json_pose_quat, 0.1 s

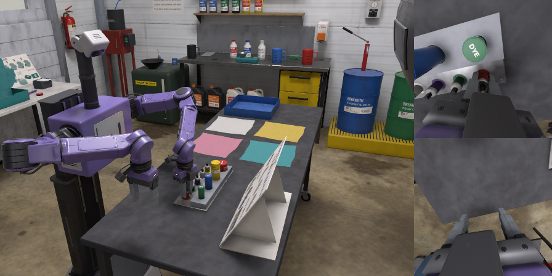R 458 -274 162, 0 0 -100, 100 -7 0, 69. L 482 -7 36, 0 0 -100, -40 -91 0, 23. Base. Camera 1033 -1098 817, -35 85 -40, 93 37 -2
{"right": {"position": [0.458, -0.274, 0.162], "rotation": [0.001, -0.732, -0.681, 0.000], "gripper": 0.069}, "left": {"position": [0.482, -0.007, 0.036], "rotation": [0.001, 0.978, -0.206, -0.001], "gripper": 0.023}, "base": [0.000, 0.000, 0.000]}

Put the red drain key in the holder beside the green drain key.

{"left": {"position": [0.481, -0.006, 0.031], "rotation": [0.002, 0.978, -0.206, 0.000], "gripper": 0.013}}
